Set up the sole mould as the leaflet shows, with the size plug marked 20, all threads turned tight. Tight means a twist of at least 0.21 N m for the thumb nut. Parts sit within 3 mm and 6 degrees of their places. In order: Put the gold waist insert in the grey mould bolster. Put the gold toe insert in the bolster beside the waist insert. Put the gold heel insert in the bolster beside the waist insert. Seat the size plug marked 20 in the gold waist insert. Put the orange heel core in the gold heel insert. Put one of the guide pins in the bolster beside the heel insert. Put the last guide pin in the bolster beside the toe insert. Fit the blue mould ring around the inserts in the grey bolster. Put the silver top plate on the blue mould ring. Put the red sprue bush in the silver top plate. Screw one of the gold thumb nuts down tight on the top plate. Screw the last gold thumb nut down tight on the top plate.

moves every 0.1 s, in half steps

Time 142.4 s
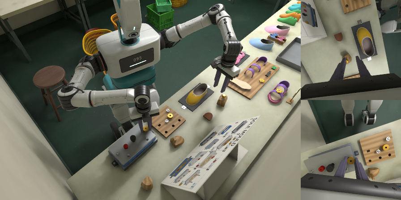C551 R484718379500600500598500519029e409655381 L583705434501600500443500582040e582639509

R500500500500616500500
R500500500500616500500
R500500500500616500500e498482506
R500500500500616500500
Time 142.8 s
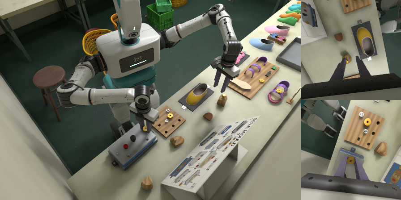C551 R484718379500600500578500437029e409652382 L583705434501600500443500582040e582639509

R500500500500616500500
R498500499500616500500e499480508
R498500499500614500500
R498500499500614500500
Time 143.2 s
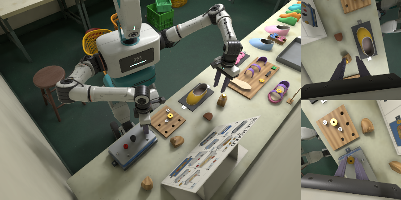C551 R484718379500600500502500400029e409648384 L583706434501600500443500582040e582639509

R497500501500616500500
R499500502500616500500e502476511
R499500502500616500500
R499500502500616500500
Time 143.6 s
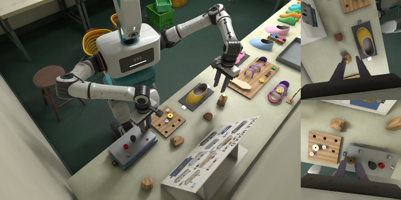C551 R484718379501600500432500427029e409643386 L583706434501600500443500582040e582640509

R499500502500616500500
R499500502500616500500e508474514
R499500502500614500500
R499500502500614500500
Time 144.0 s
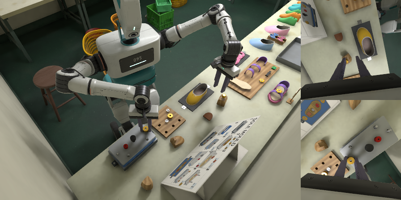C551 R484718379500600499400500505029e410638389 L583705434501600500443500582040e582639509

R499500502500616500500e510472519
R499500502500616500500
R499500502500608500510
R499500502500568500508
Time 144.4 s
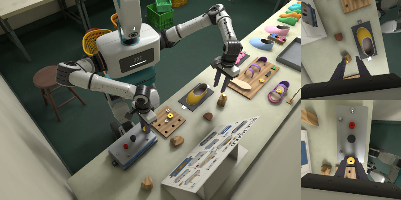C551 R484718379500600500447500585029e412633393 L583705434501600500443500582040e582640509

R499500502500518500500
R499500502500456500500
R499500502500408500500
R499500502500386500500e494524483
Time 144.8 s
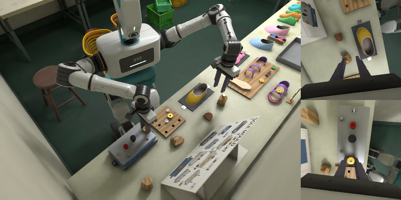C551 R484718379500600500429500571029e411635391 L583705434501600500443500582040e582640509

R499500502500382500500
R499500502500382500500
R501500498500384500500
R501500498500386500500
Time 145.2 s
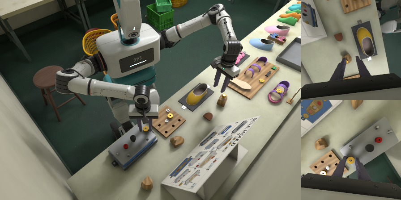C551 R484718379500600500400500501037e410640388 L583705434501600500443501582040e582640509

R500500500500386500500e497518490
R500500500500386500500
R502500501500384500500
R500502500500384500500
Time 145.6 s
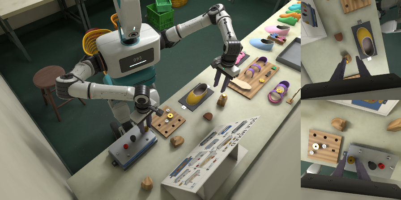C551 R484718379500600500434500425037e409645385 L583705434501600500443500582040e582640509

R500500500500386500500
R500500500500386500500e500516494
R500500500500386500500
R500500500500386500500
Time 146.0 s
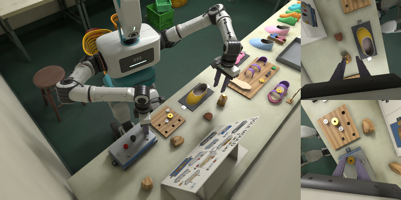C551 R484718379501600500525500403037e409649383 L583706434501600500443500582040e582640509

R500500500500386500500
R500500500500386500500e502512494
R500500500500386500500
R500500500500384500500
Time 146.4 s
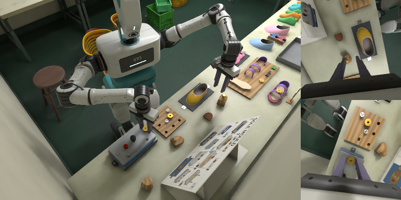C551 R484718379501600500590499457037e409653382 L583705434501600500443501582040e582639509

R500502500499384502500
R500500500499386502500e503510497
R500500500500386500500
R500500500500386500500
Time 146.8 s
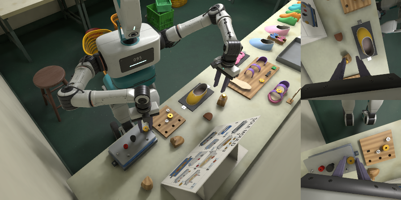C551 R484718379500600500591500541037e409656381 L583705434501600500443500582040e582639509

R500500500500392500463
R500500500500428500500
R500500500500468500500
hold
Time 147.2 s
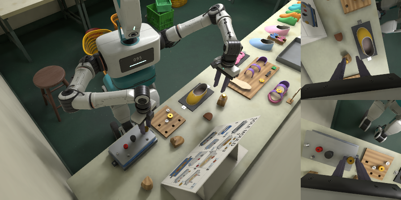C551 R484718379500600500557500582037e409659380 L583705434501600500443500582040e582639509

R500500500500498500500
hold
hold
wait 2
R500500500500548500500e499488504
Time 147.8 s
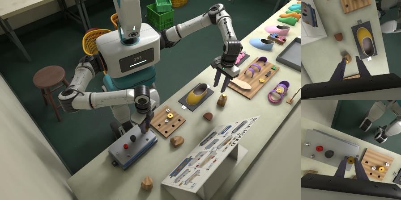C551 R484718379500600500559500581029e409659380 L583705434501600500443500582040e582639509

R500500500500598500500
R500500500500614500500
R500500500500614500500
R500500500500616500500e500484504
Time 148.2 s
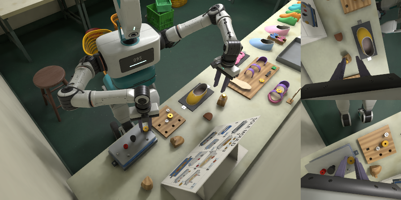C551 R484718379500600500600500508029e409656381 L583705434501600500443500582040e582640509

R500500500500616500500
R500500500500616500500e500480506
R500500500500616500500
R500500500500616500500
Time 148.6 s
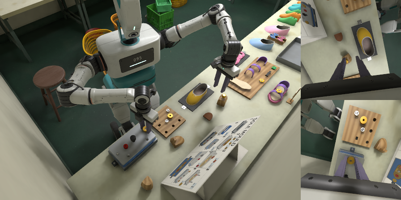C551 R484718379500600500570500429029e409652382 L583705434501600500443500582040e582639509

R500500500500616500500e500482506
R500500500500616500500
R500500500500614500500
R500500500500614500500e501478509
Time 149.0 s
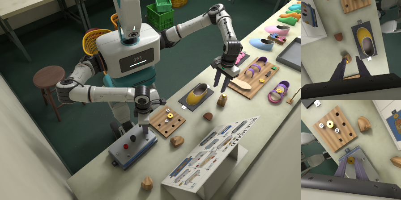C551 R484718379500600500491500400029e409649384 L583705434501600500443500582040e582639509

R499500502500616500500
R499500502500616500500
R499500502500616500500
R499500502500616500500e504476512
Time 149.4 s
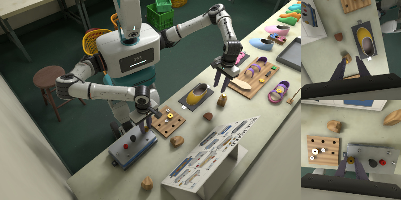C551 R484718379500600500417500444029e409644385 L583705434501600500443500582040e582639509

R499500502500614500500
R499500502500614500500
R499500502500616500500e507474516
R499500502500616500500
